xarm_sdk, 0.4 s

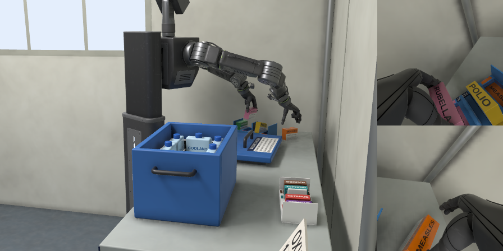R 588 -349 93, 0 0 -100, 95 -32 0, 81, tips 13 -10 103, 20 89 104, 5 90 106, -8 34 55, -18 33 50. L 535 -131 133, -6 -16 -99, -98 -17 9, 74, tips 13 5 105, 20 -84 106, 4 -79 105, -9 -36 47, -18 -35 42. Base. Camera -1266 -1551 580, 66 71 -23, 73 -68 0
right.set_servo_cartesian([588.3, -349.1, 92.5, 180.0, -0.3, 71.1])
right.set_gripper_position(850)
right.move_thumb(12.7, -10.1, 103.4)
right.move_index(20.1, 89.0, 104.3)
right.move_middle(5.3, 89.5, 105.5)
right.move_ring(-8.0, 33.7, 55.2)
right.move_little(-17.8, 32.8, 49.8)
left.set_servo_cartesian([534.8, -131.5, 133.4, 174.9, -8.4, -79.4])
left.set_gripper_position(777)
left.move_thumb(13.0, 4.5, 104.6)
left.move_index(20.4, -84.2, 105.9)
left.move_middle(4.5, -79.4, 105.4)
left.move_ring(-8.9, -36.2, 46.6)
left.move_little(-18.5, -35.2, 42.4)
base.move(0.0, 0.0, 0.0)

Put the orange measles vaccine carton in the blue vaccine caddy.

right.set_servo_cartesian([587.3, -348.7, 54.9, 179.8, -0.1, 71.1])
right.set_gripper_position(846)
right.move_thumb(12.7, -6.1, 104.4)
right.move_index(20.1, 84.0, 105.3)
right.move_middle(5.3, 87.5, 105.5)
right.move_little(-17.7, 33.0, 50.4)
left.set_servo_cartesian([532.6, -127.4, 83.6, 175.0, -8.7, -80.3])
left.set_gripper_position(623)
left.move_thumb(14.2, -8.5, 106.6)
left.move_index(19.4, -78.6, 107.0)
left.move_middle(4.2, -76.4, 105.4)
left.move_ring(-9.1, -36.4, 46.3)
left.move_little(-18.1, -35.2, 42.4)
base.move(-0.1, 0.0, 0.0)
